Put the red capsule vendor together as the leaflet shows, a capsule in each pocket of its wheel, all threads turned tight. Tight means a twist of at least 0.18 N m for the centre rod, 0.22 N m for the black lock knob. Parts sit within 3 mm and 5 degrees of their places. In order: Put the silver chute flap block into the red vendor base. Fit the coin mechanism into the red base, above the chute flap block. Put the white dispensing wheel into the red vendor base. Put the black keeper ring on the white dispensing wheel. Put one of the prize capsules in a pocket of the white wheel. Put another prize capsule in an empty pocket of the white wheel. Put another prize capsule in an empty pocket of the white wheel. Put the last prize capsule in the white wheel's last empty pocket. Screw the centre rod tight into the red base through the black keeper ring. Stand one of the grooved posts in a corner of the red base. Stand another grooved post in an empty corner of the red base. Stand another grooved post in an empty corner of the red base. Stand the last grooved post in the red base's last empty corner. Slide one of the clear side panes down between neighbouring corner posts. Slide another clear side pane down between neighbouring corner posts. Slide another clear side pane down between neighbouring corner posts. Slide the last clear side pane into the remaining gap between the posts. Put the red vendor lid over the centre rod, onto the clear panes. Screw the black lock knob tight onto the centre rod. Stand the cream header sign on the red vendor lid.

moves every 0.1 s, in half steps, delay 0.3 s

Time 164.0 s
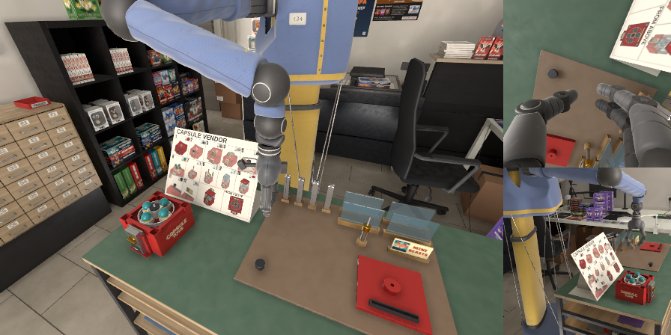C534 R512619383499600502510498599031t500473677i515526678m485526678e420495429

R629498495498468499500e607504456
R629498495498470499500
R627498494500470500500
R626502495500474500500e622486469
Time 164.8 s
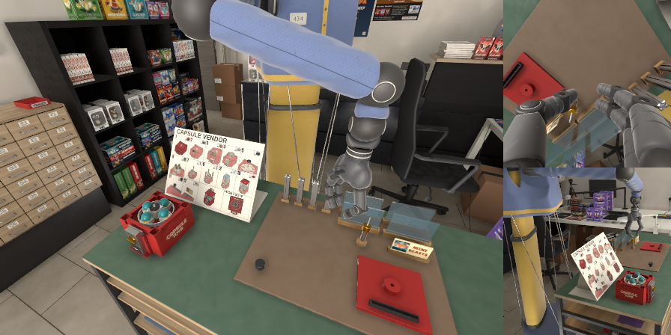C534 R567620379498600502464497593031t500473677i515526678m485526678e470494407

R543522500
R524518500
R512512501
R503506502
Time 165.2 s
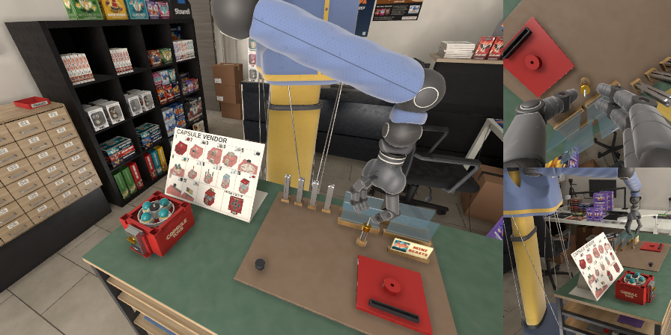C534 R586624378498600502458497591031t500473677i515526678m485526678e491494404

R502504504
hold
hold
hold
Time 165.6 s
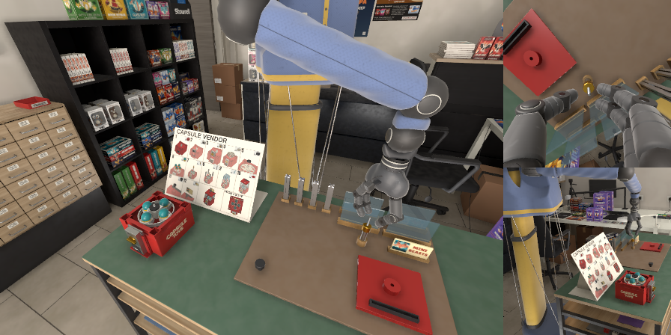C534 R588627378498600501458498591031t500473677i515526678m485526678e495497405

hold
hold
R501498503
hold
hold
R502498501
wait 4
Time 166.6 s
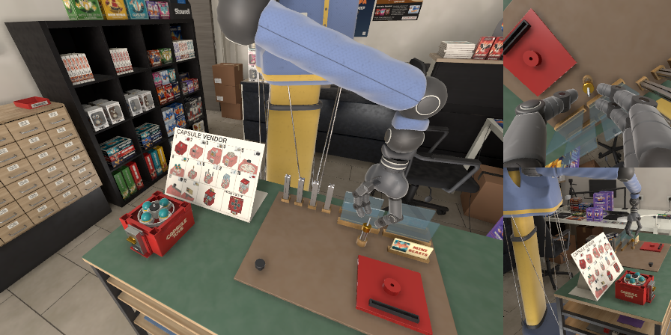C534 R588628378498600501458498591031t500473677i515526678m485526678e494497405

hold
R501514503498500499500
R501530503
R501538503
R500536500
R501530503
R502520504
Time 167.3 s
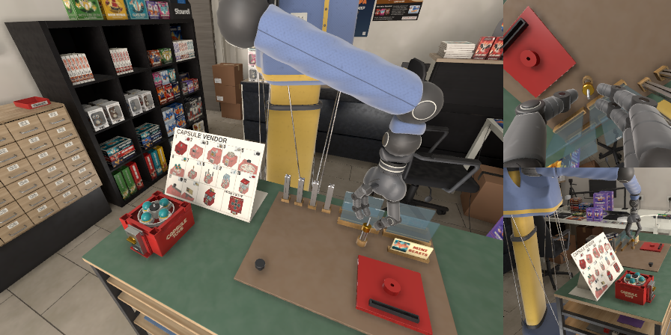C534 R587631378499600501458499591031t500473677i515526678m485526678e494499405

R503510502
R502504501t500505500i500497501m500495500
Rt500511500i500489501m500489500
Rt500508498i500495499m500493498
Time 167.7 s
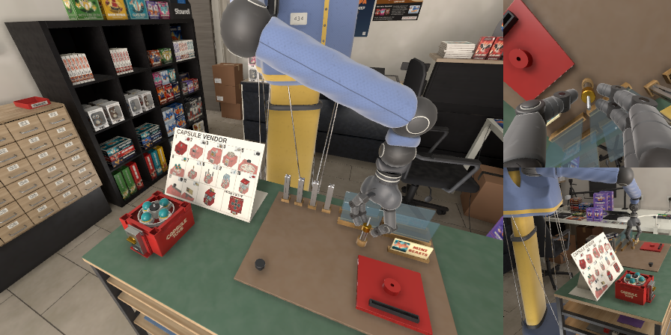C534 R587638378499600501458499591031t500473677i515526678m485526678e495504406

Rt500502500i500497500m500497500
Rt500504499i500497499m500496499
Rt500513496i500489497m500489497
Rt500523490i500481493m500481493
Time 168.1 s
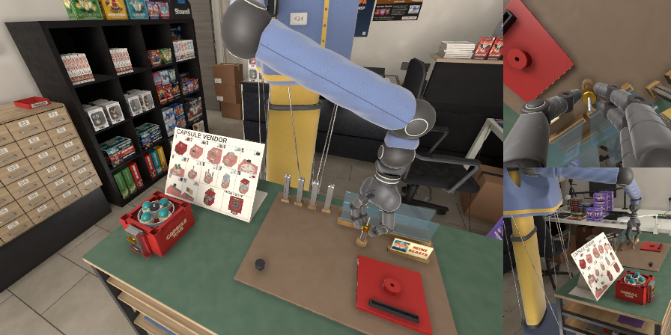C534 R587639378499600501458499591017t500480677i515520679m485519679e495505406

Rt500527486i500479491m500478490
R503496502t500524488i500482492m500480491
R503484502t500520491i500484494m500482493
R501468503t500515494i500489496m500487495
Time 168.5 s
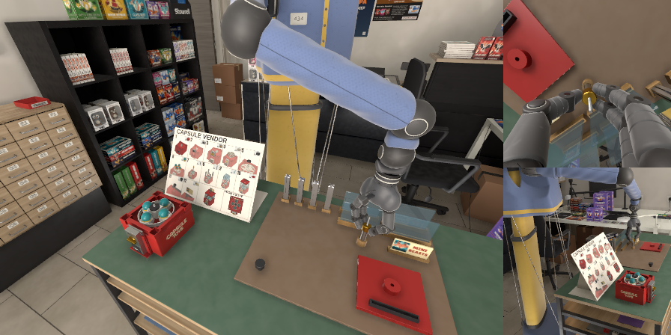C534 R587639378499600501458499591014t500482676i515518678m485518678e495505406

R493460503t500514494
R483458503501498498500t500515494
R462456506t500517493i500487496m500485495
R441454509500496500500t500519492i500486495m500484494
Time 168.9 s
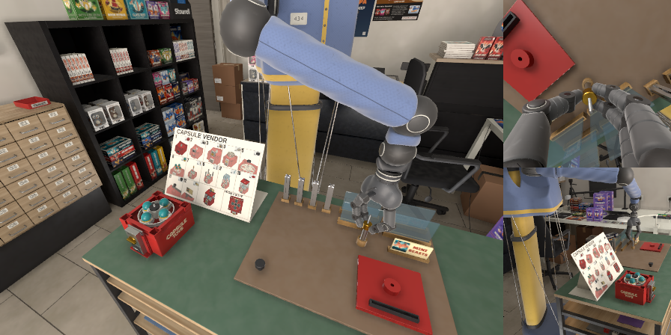C534 R587636378499600500458499591013t500482676i515517678m485518678e495503405

R417456509500490500500i500485494e420460504
R398460511502486501500e404458510
R386464512502482501500t500518492i500486495e395462516
R377472514502476501500e391462523
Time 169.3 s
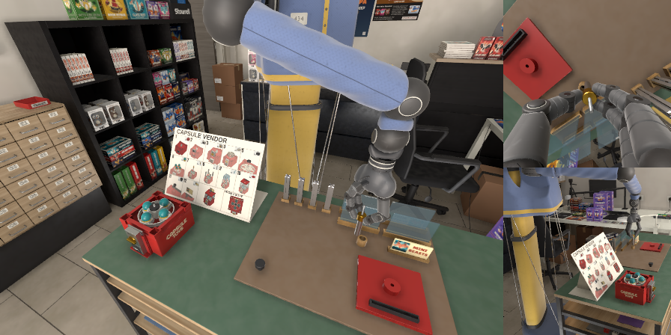C534 R579627378500600500456500590013t500482676i515518678m485518678e484496405

R376472513502470501500
R376474513501468503500
R376476513501468503500
R376476513502468501500
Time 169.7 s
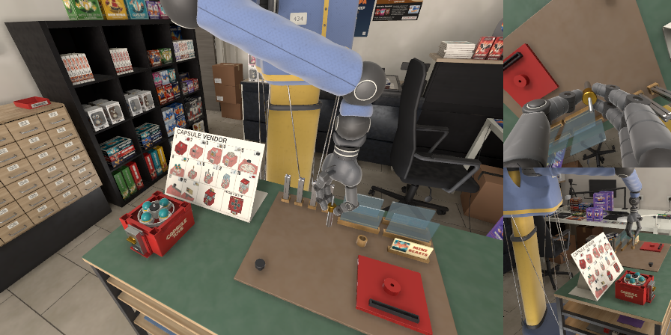C534 R554620381500600500444500583013t500482676i515517678m485518678e461486409

R375476515502468501500e396466551
R376476513500468500500e400464556
R376476513499468502500
R376474513501468503500
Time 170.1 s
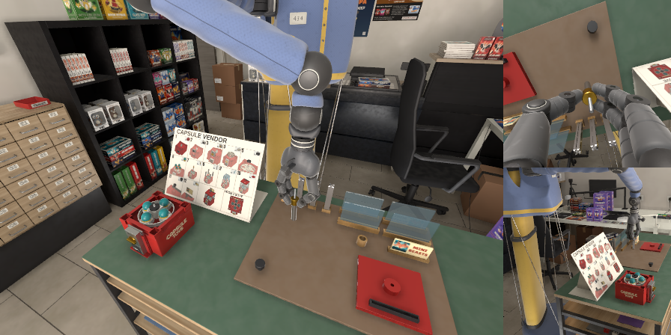C534 R526615384499600500425500566013t500482676i515517678m485518678e437479418

R376476513502468501500
R376476513502468501500e412476573
R373476513501468503500e422476573
R376474513501468503500e425482575
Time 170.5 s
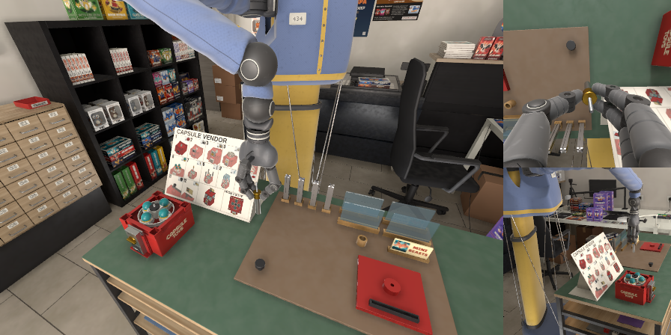C534 R498610387499600499411500546013t500482676i515517678m485518678e415472432

R376474513499468502500e426488581
R376476513499468502500e435486579
R376478513501470503500e434510584
R376480513501474503500t500517493i500487495e435526586
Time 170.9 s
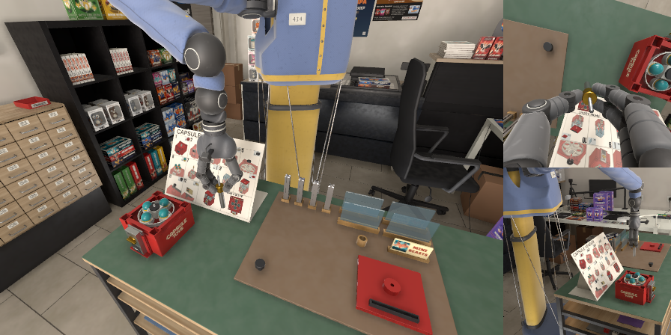C534 R470605389499600499402500522013t500482676i515517678m485518678e396466449

R377484514501478503500e443518582
R385490514501482503500e460504567
R401500511501488503500
R421506510500494500500
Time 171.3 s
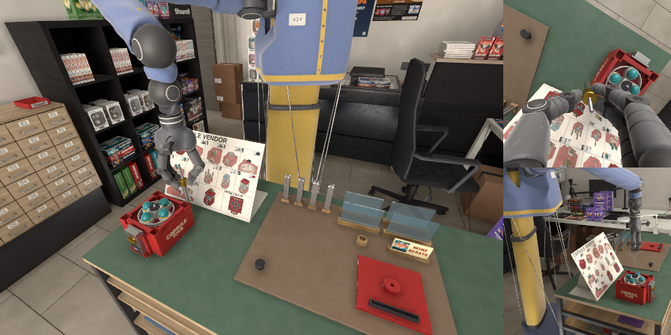C534 R441601392499600498400499499013t500482676i515518678m485518678e381467469

R448512506500496500500
R471518504
R488516504e496522502
R498510503e496524502
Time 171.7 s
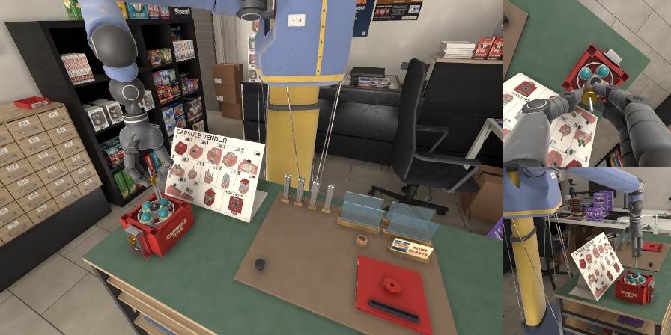C534 R419601394500600498401500489013t500482676i515518678m485518678e373469483

R501504503e499518502
R503500502499500502500
hold
hold
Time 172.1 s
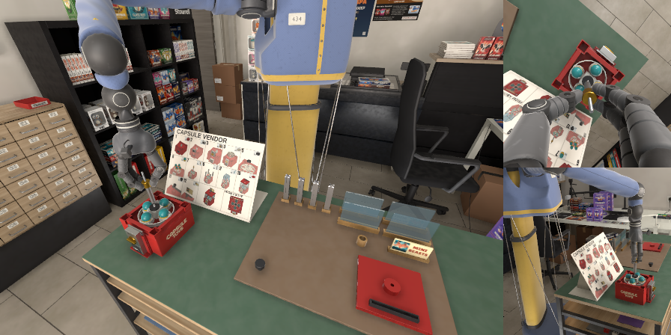C534 R414605395500600499401500488013t500482676i515518678m485518678e372472485

hold
hold
hold
hold
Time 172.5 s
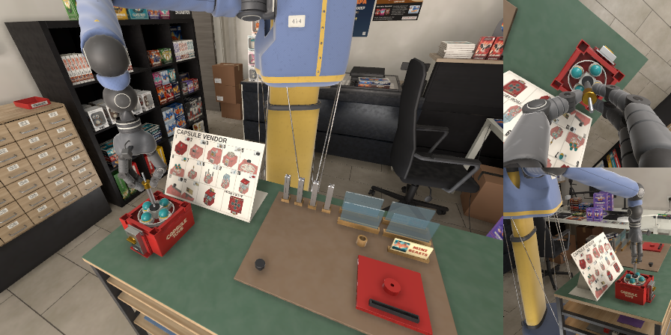C534 R414606395499600498401499488013t500482676i515518678m485518678e372473485

R503494502
hold
hold
hold
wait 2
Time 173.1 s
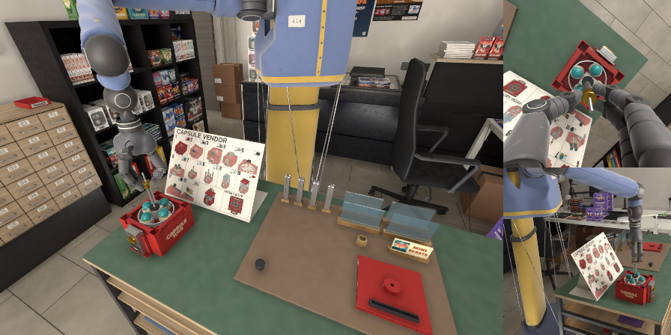C534 R414606395499600498401499488013t500482676i515518678m485518678e372473485

hold
R503498502499500502500
R503502502499500504500
R503506502499500504500
R503508502
R502508504
R502504504
R502502504
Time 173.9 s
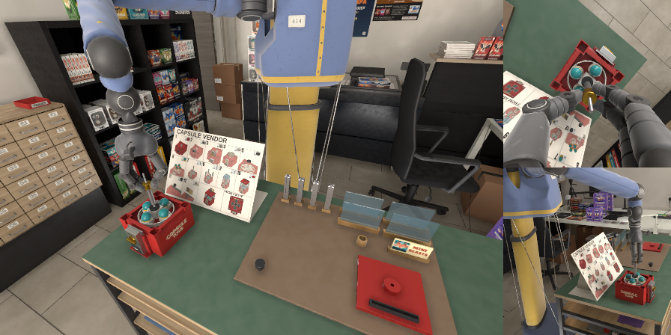C534 R415607395497600498401497488013t500482676i515518678m485518678e373474483

hold
R502494504
hold
hold
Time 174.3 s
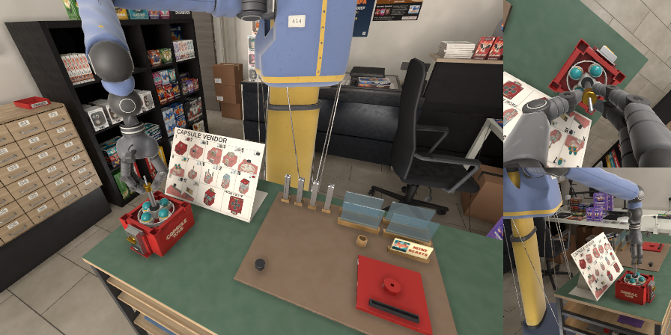C534 R415609395497600498401497488013t500482676i515518678m485518678e373474483

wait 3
R502494501500524500500t500516493i500488496m500485494
R503494499500550500500t500515494i500489496
R503496499502572501500m500486494
R503496499502586501500e509506482
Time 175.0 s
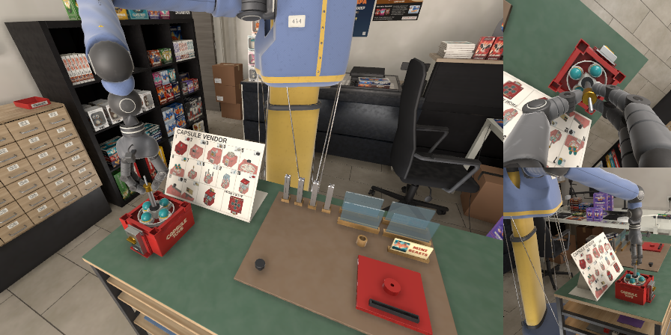C534 R415609395497600498400497491013t500482676i515517678m485518678e373474483

R503496499500592500500t500514494i500490496
R500494500500594500500
R500496500502596501500m500486495
R500496500502598501500e506508487
